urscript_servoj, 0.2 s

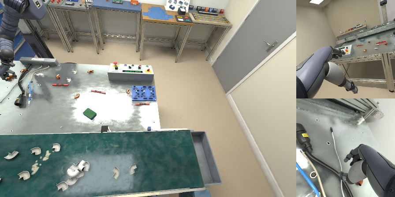R joints -39 12 74 108 4 -97 78, -48 -655 101, 0 0 -100, -80 -61 0, 19, tips 15 23 124, 15 70 125, 6 44 74, -10 40 66, -22 39 59. L joints 41 57 -31 92 127 -71 -48, 501 220 328, -11 -57 -82, -37 78 -50, 96, tips 15 12 123, 21 -106 124, 4 -106 125, -13 -107 122, -28 -104 102. Torso joints 760. Base. Camera 882 -1505 1011, 18 53 -83, 98 -14 13
servoj([-0.6752, 0.2132, 1.2878, 1.8824, 0.0780, -1.6895, 1.3649]) # right
rq_move(205) # right
set_thumb([0.015, 0.023, 0.124]) # right
set_index([0.015, 0.070, 0.125]) # right
set_middle([0.006, 0.044, 0.074]) # right
set_ring([-0.010, 0.040, 0.066]) # right
set_little([-0.022, 0.039, 0.059]) # right
servoj([0.7080, 0.9971, -0.5424, 1.6082, 2.2248, -1.2364, -0.8384]) # left
rq_move(0) # left
set_thumb([0.015, 0.012, 0.123]) # left
set_index([0.021, -0.106, 0.124]) # left
set_middle([0.004, -0.106, 0.125]) # left
set_ring([-0.013, -0.107, 0.122]) # left
set_little([-0.028, -0.104, 0.102]) # left
set_torso([0.760])
set_base([0.000, 0.000, 0.0000])

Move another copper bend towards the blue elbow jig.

servoj([-0.6865, 0.1103, 1.3485, 1.9221, 0.0532, -1.7237, 1.4110]) # right
set_index([0.015, 0.069, 0.125]) # right
set_ring([-0.010, 0.041, 0.065]) # right
set_base([0.000, 0.000, 0.0001])
